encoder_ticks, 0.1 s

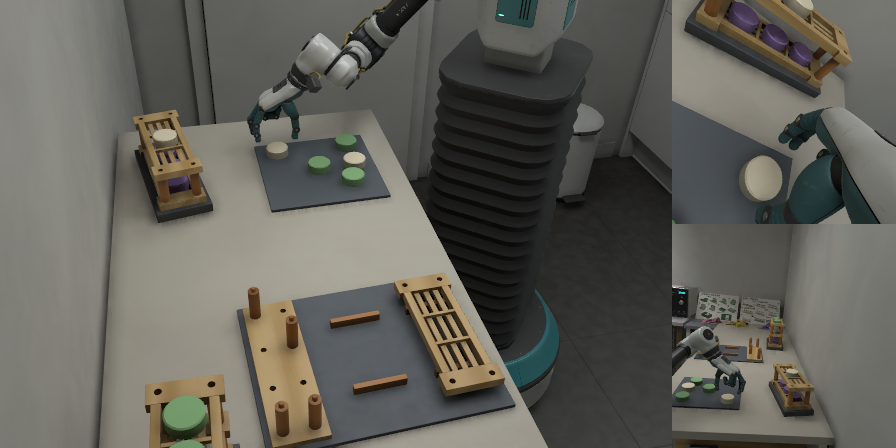R joints -5 39 120 5 -96 69, 379 -448 63, 0 0 -100, 54 -84 0, 71, tips 15 4 125, 23 90 126, 7 90 126, -10 40 66, -21 39 60. Torso joints 401. Base. Camera 1593 347 912, -70 -37 -61, -47 88 1
1993,2496,3409,2104,956,2829,71,15,4,125,23,90,126,7,90,126,-10,40,66,-21,39,60,401,0,0,2048

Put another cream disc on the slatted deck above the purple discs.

1992,2487,3401,2096,965,2825,66,15,8,125,23,88,126,7,85,126,-10,40,66,-21,39,60,401,0,0,2048
